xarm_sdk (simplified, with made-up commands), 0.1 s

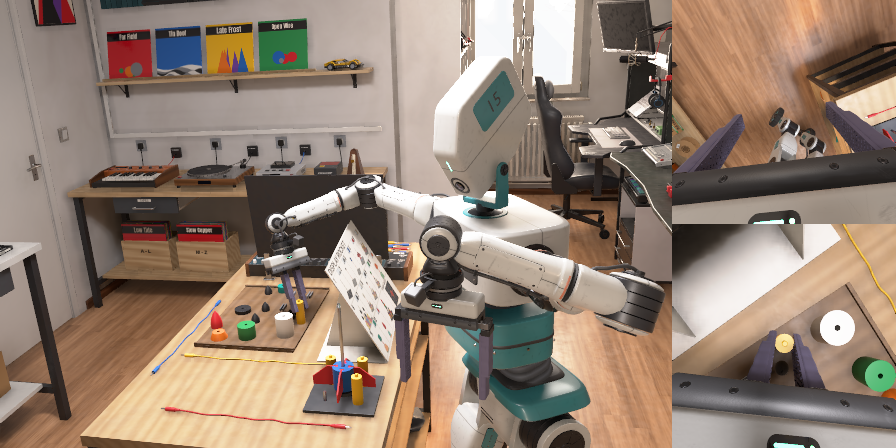R 428 -468 63, -12 32 -94, 95 33 -1, 24. L 365 393 283, 0 0 -100, 70 -71 0, 128. Base. Camera 780 1282 890, -25 -92 -31, -96 29 -7
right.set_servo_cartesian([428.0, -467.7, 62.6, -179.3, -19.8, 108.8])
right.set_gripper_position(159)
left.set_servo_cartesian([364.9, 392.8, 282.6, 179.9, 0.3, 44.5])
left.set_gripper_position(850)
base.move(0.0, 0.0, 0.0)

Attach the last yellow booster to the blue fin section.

right.set_servo_cartesian([428.8, -469.0, 76.6, -179.4, -19.8, 108.8])
right.set_gripper_position(2)
left.set_servo_cartesian([365.0, 392.7, 282.6, 179.9, 0.3, 44.5])
